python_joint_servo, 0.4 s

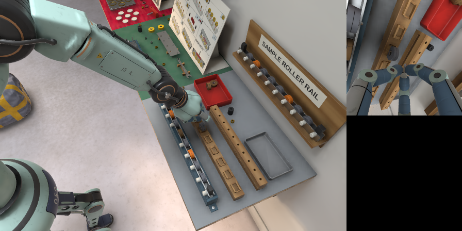R joints -1 30 105 -5 6 10, 600 4 115, 51 0 -86, 86 -7 51, 8, tips 0 -12 146, 9 5 146, -11 7 146. Torso joints 272. Base. Camera 363 -402 778, 19 55 -81, 92 -39 -5
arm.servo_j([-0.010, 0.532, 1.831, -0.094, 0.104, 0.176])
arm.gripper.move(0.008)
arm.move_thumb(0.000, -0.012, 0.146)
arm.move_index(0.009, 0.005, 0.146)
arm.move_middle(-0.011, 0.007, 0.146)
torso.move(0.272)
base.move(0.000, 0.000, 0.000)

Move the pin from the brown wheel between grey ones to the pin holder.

arm.servo_j([-0.015, 0.707, 1.399, -0.090, 0.606, -0.026])
arm.gripper.move(0.000)
arm.move_thumb(0.000, -0.001, 0.140)
arm.move_index(-0.006, -0.003, 0.137)
arm.move_middle(0.003, -0.002, 0.137)
